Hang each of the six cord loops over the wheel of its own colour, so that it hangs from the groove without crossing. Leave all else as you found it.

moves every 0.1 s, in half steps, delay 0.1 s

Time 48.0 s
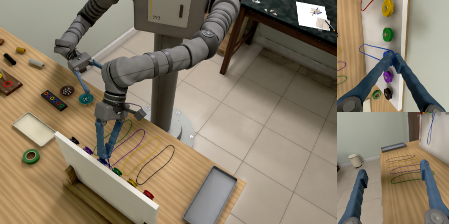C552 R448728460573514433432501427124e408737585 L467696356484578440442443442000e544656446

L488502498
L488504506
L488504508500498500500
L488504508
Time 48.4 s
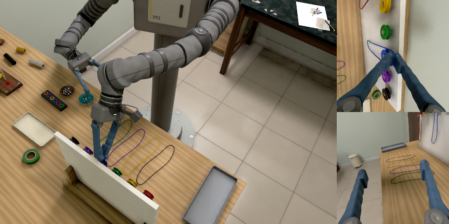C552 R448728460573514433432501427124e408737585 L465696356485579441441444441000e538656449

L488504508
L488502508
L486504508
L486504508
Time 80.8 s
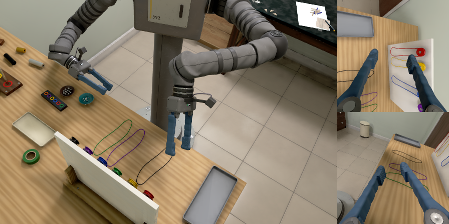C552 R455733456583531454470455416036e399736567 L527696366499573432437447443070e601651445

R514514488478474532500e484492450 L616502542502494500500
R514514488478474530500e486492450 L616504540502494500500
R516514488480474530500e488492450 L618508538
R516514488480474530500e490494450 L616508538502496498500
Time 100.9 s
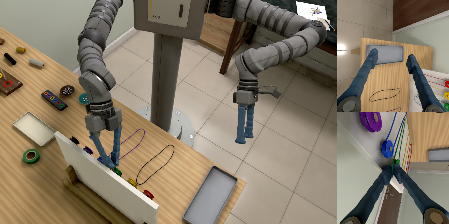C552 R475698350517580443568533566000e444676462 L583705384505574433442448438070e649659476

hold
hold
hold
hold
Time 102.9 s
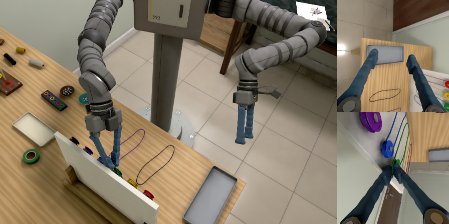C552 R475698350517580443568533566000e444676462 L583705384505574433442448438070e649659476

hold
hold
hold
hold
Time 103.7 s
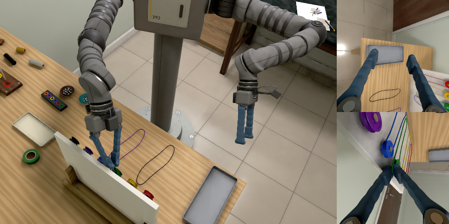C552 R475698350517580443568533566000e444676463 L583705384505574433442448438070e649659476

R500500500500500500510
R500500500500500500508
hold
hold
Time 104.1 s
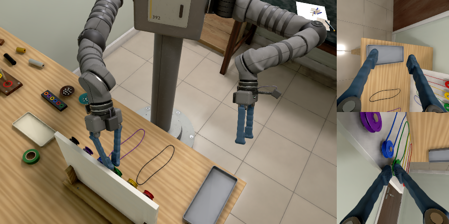C552 R476698350517580443568532566009e444676462 L583705384505574433442448438070e649659476

R498500496
hold
hold
hold
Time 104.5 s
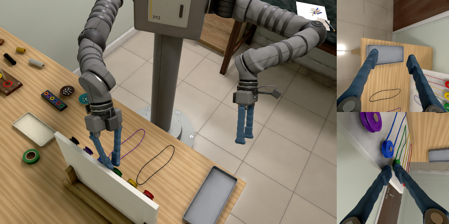C552 R475698350517580443568533566006e444675462 L583705384505574433442448438070e649659476

hold
hold
hold
hold
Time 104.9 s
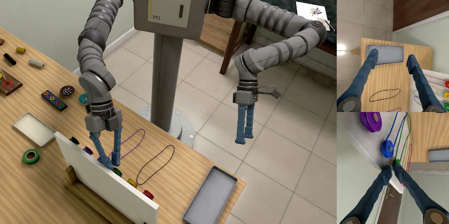C552 R475698350517580443568533566006e444675462 L583705384505574433442448438070e649659476

hold
hold
hold
hold
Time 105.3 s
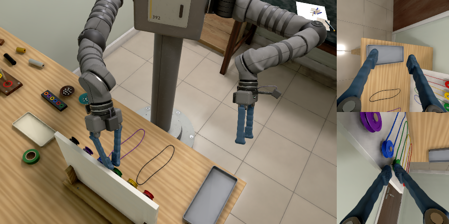C552 R475697350517580443568533566006e444675462 L583705384505574433442448438070e649659476

hold
hold
hold
hold
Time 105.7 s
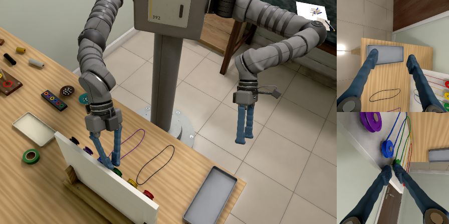C552 R475697350517580443568533566006e444675462 L583705384505574433442448438070e649659476

hold
hold
hold
hold
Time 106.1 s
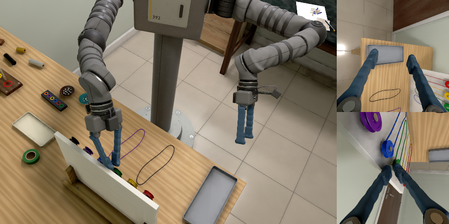C552 R475697350517580443568533566006e444675462 L583705384505574433442448438070e649659476

hold
hold
hold
hold
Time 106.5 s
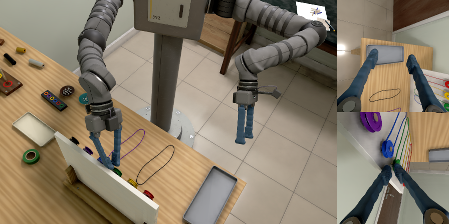C552 R475697350517580443568533566006e444675462 L583705384505574433442448438070e649659476

hold
hold
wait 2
R514502524502500502500
R528506550502500504530
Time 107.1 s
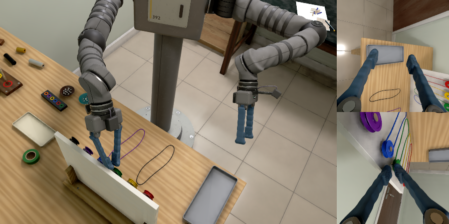C552 R475697350517580443568533566006e444675462 L583705384505574433442448438070e649659476

R540520582504500508500
R542536600504500510500
R538552608506500512500
R534564610508500512500
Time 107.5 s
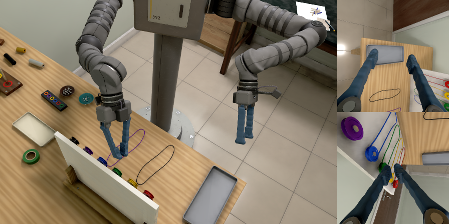C552 R481700362514581443567534566007e439686465 L583705384505574433442448438070e649659476

R528574608508502514500
R524580606510502514500
R520586602510500514500
R518588598510500514500
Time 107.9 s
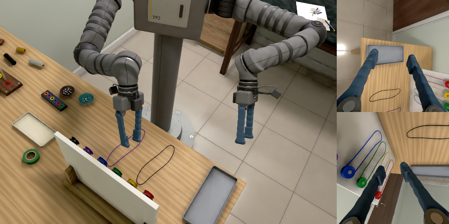C552 R487712381507584446565538566036e434699470 L583705384505574433442448438070e649659476

R516594596510500514500
R514596594508502514500
R510600592508502514500
R508602588508500514500
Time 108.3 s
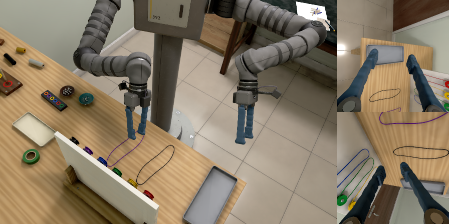C552 R490730400498586450561541568036e430712478 L583705384505574433442448438070e649659476

R508606582508500514500
R506606574508500514500
R504594554508502512500
R502574534506502508500
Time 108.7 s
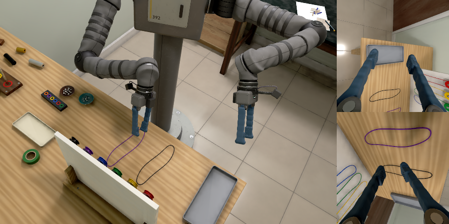C552 R491746413492588453558543569036e429719483 L583705384505574433442448438070e649659476

R502544516
hold
hold
hold
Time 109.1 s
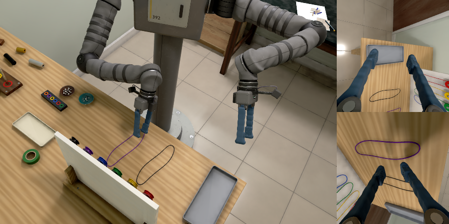C552 R491756418488588455557543570036e429723486 L583705384505574433442448438070e649659476

R490518510
R482534518
R480548518
R486548512
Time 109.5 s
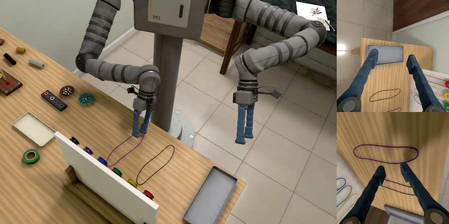C552 R489760420488589455557543570036e428724488 L583705384505574433442448438070e649659476

R494540506
R498528506
R506514512
R516506524
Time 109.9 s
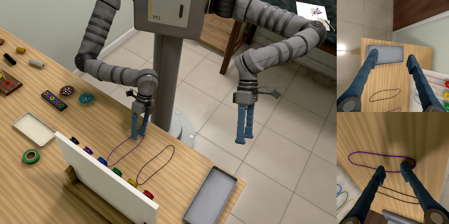C552 R488767421488588455557543570036e426727492 L583705384505574433442448438070e649659476

R526502538
R534502550
R538502554
R540502556
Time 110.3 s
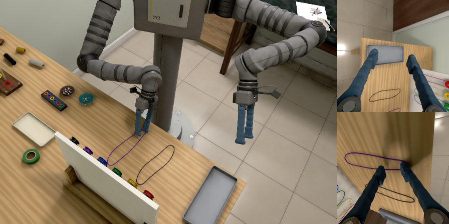C552 R493767427488588455557543569036e427729493 L583705384505574433442448438070e649659476

R538502554
R534502550
R528502540
R522502530
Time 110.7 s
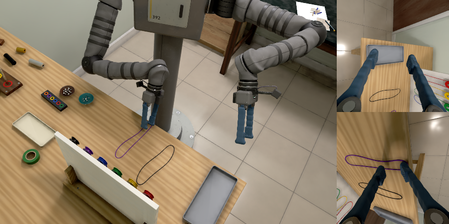C552 R499767436488588455557543569036e432733495 L583705384505574433442448438070e649659476

R512494516
R504484508
R506484512
R510496522
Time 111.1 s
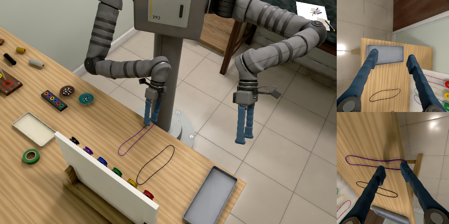C552 R501765440488589455557543570036e434735496 L583705384505574433442448438070e649659476

R510524522
R506546514
R502542506
hold
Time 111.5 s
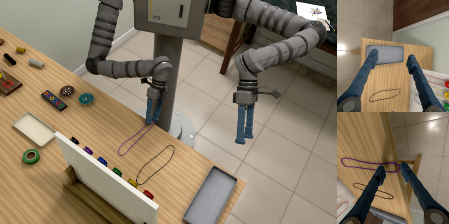C552 R503771443488588455557543570036e435737498 L583705384505574433442448438070e649659476

hold
R500502500500498500464
hold
R500500500500500500500
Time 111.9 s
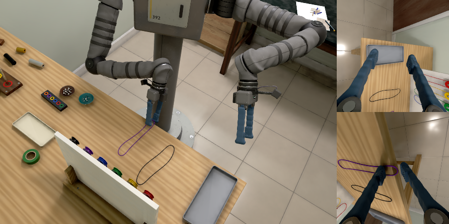C552 R503771443488588455557543570036e434737498 L583705384505574433442448438070e649659476

hold
hold
hold
hold
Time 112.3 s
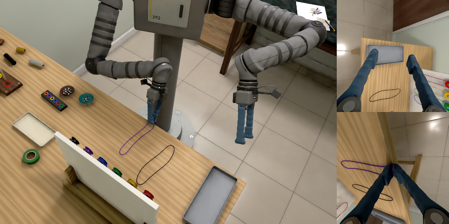C552 R502770443488588454557544569000e434737498 L583705384505574433442448438070e649659476

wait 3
R500496500
R496480494
R492452488
R488424480e504478472
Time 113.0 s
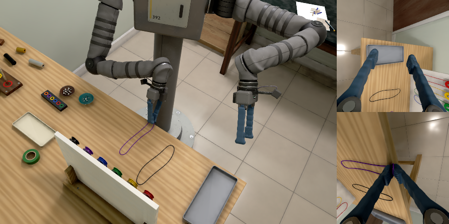C552 R502770443488588455557543570000e434737498 L583705384505574433442448438070e649659476

R484404474e486438438
R480390466e462388406
R474386460e444348394
R470386458500500500500e440330406
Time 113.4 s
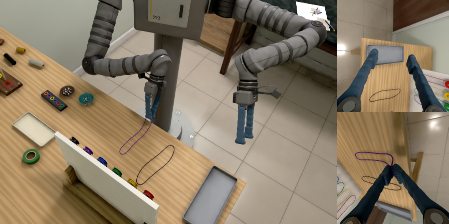C552 R500754438489588454557543570000e432727488 L583705384505574433442448438070e649659476

R468390458e442336428
R468398456500500498500e454368454
R470410456e468410476
R470422454500500496500e478442490
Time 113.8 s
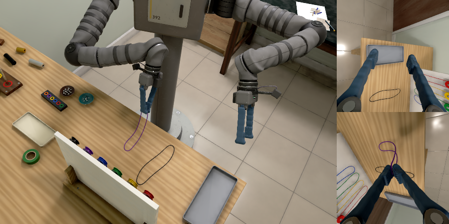C552 R494734431489588454557544569000e422699474 L583705384505574433442448438070e649659476

R470436456e484464496
R468448454e486478500
R468458454e490490502
R468464454498500498500
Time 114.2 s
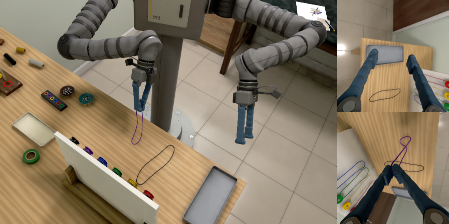C552 R489722423490588454558543569000e419691473 L583705384505574433442448438070e649659476

R468466450
R464466444498502498500
R460462436498502498500
R456458428498500498500e504500498
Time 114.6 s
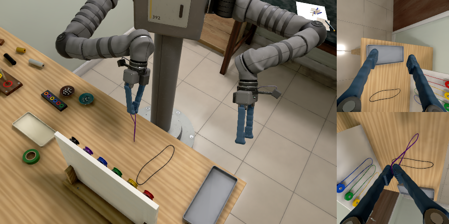C552 R483716414491588454558542569000e418690473 L583705384505574433442448438070e649659476

R454450420e512498494
R452446412496500498500
R448448404
R444454398
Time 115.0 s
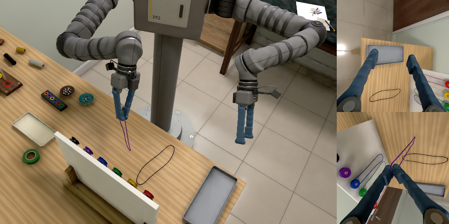C552 R475707400492588453559542569000e419689472 L583705384505574433442448438070e649659476

R446462402496500498500
R452468410
R460472426
R468476438496500500500
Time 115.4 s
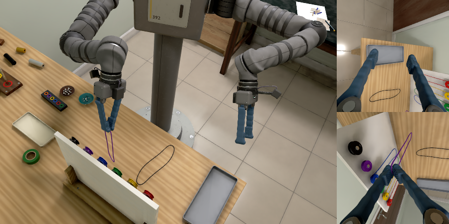C552 R466700383493588453560541569000e424685469 L583705384505574433442448438070e649659476

R476482454496500498500
R482486464
R488492480
R496496490496500500500
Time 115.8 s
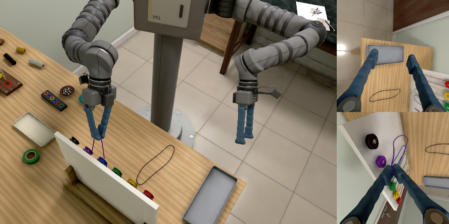C552 R461697373495588452560541568000e427680467 L583705384505574433442448438070e649659476

R500498498
hold
hold
hold
